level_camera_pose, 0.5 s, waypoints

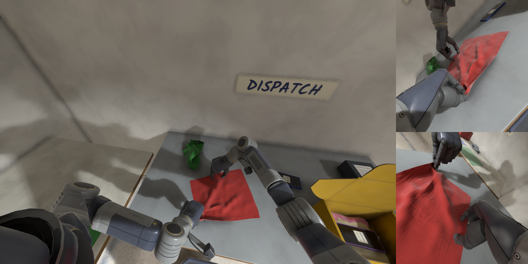R 104 670 392, -1 100 0, -99 -1 -17, 21, tips 15 22 124, 16 72 126, 6 43 74, -10 40 66, -21 39 60. L -4 659 196, 3 100 8, -43 9 -90, 0, tips 15 -40 126, 16 -54 126, 7 -45 63, -10 -43 56, -22 -42 51. Base. Head 10 42. Camera 686, 0 67 74, 100 0 0
R526668348499600500401499483021t500500500i500500500m500500500r500500500l500500500 L499665299503600508457509410000t500500500i500500500m500500500r500500500l500500500 B500500500 E500500

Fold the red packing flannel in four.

R526668351500600500401500484021m500500499l500501500 L499665297503600507457507410000t501486495i502513495m500500501l501500500
